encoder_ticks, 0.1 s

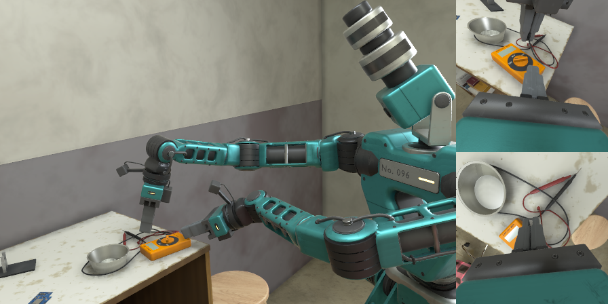R joints 83 46 -68 72 -111 92 39, 598 -356 56, 27 -8 -96, -30 -95 -1, 6. L joints 76 -19 -92 68 -166 51 74, 502 -307 40, 72 -58 -38, -63 -78 0, 0. Torso joints 11. Camera 717 588 439, -35 -91 -21, -93 36 -6
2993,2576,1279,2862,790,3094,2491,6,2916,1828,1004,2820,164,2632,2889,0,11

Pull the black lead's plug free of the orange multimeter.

2980,2569,1275,2840,759,3024,2445,0,2912,1824,999,2807,182,2630,2880,0,11
